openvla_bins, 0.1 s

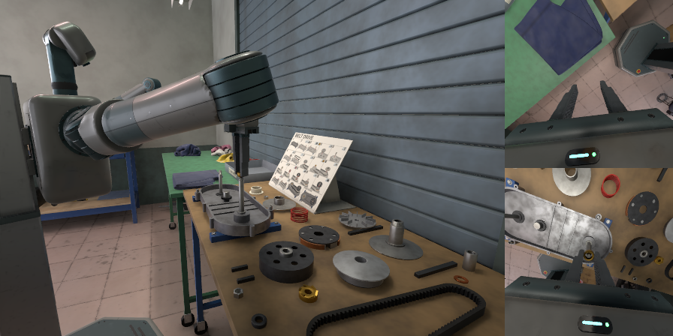R -34 10 791, 1 98 21, 53 18 -83, 25. L -508 -168 1362, 1 98 21, -17 21 -96, 56. Base. Camera 1188, -1 -98 -21

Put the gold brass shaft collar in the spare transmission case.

128 133 129 128 128 128 1 128 128 128 128 128 128 111 128 128 128
